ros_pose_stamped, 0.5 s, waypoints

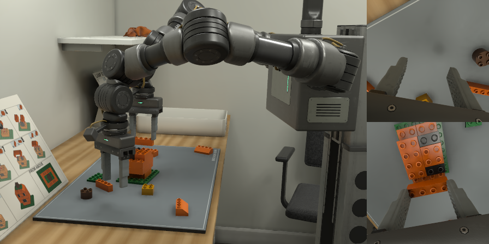R 564 12 915, 0 0 -100, 95 -32 0, 56. L 630 290 866, 0 0 -100, 65 -76 0, 61. Base. Camera 533 1391 1242, -7 -98 -20, -100 6 2
right_pose: {position: {x: 0.5641, y: 0.0124, z: 0.9148}, orientation: {x: -0.812, y: -0.584, z: 0.001, w: 0.001}}
right_gripper: {position: 0.0562}
left_pose: {position: {x: 0.6299, y: 0.2901, z: 0.8657}, orientation: {x: 0.937, y: 0.348, z: -0.001, w: 0.000}}
left_gripper: {position: 0.0612}
base: {forward: 0.0000, left: 0.0000, turn_left: 0.000}

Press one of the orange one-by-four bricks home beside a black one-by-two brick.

right_pose: {position: {x: 0.5666, y: 0.0155, z: 0.8896}, orientation: {x: -0.814, y: -0.581, z: 0.001, w: 0.002}}
right_gripper: {position: 0.0465}
left_pose: {position: {x: 0.6300, y: 0.2896, z: 0.8657}, orientation: {x: 0.937, y: 0.349, z: 0.000, w: -0.001}}
